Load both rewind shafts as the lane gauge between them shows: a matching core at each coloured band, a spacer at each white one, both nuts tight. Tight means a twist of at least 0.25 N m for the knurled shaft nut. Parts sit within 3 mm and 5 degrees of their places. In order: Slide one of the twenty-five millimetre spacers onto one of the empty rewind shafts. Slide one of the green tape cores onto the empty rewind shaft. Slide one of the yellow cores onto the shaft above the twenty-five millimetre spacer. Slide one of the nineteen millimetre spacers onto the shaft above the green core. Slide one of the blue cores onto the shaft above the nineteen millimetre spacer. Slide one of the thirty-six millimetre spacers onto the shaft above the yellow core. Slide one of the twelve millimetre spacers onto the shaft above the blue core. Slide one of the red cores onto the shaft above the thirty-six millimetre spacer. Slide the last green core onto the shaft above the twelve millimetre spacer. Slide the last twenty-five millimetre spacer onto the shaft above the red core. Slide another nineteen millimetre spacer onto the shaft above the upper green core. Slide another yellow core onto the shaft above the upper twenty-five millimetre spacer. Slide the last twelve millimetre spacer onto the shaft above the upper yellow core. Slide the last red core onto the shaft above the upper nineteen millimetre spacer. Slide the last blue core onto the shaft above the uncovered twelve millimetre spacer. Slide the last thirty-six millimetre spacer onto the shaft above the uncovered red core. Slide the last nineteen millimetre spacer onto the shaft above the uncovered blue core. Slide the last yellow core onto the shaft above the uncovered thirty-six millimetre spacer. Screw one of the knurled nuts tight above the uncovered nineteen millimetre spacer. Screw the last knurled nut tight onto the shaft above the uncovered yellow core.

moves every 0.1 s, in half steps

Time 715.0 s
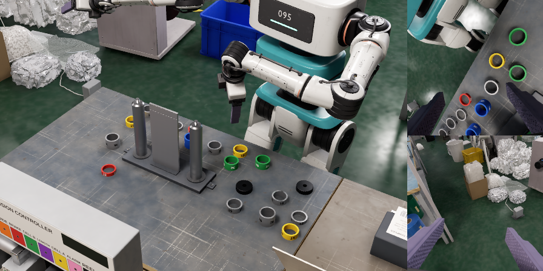C538 R386722712442546567581526552103e490669632 L522745600501588547510546412103e589697539

R447500529577446486495 L505502512527544530495
R458500521579448482500 L502502510525542534500
R465500511579450478495 L503504508523540534495
R472500501578452475500 L503506506521538538500e528536499
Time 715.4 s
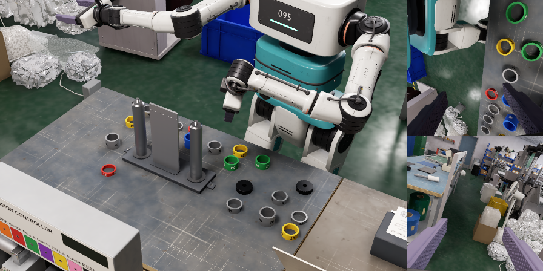C538 R377722715421518559553473580093e488691630 L523746602497578563470559425093e595707538

R482502495578454475495e511620510 L502506505517536541495
R489504490577456473500e515622519 L502506505515536544500
R495508484578458471495e517614527 L502508505512534547495
R500508478578460471500e518604534 L501510503508532549500
